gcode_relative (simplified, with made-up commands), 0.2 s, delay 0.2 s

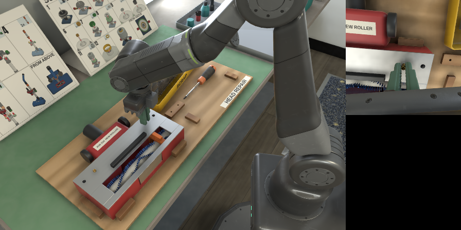R 518 -107 960, 0 0 -100, -28 -96 0, 8. Base. Camera 306 434 1600, 15 -66 -74, -98 -19 -3

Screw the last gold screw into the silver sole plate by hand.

G91 G1 X0.1 Y0.4 Z-2.9 A0.0 B0.0 C-1.0 S0.0
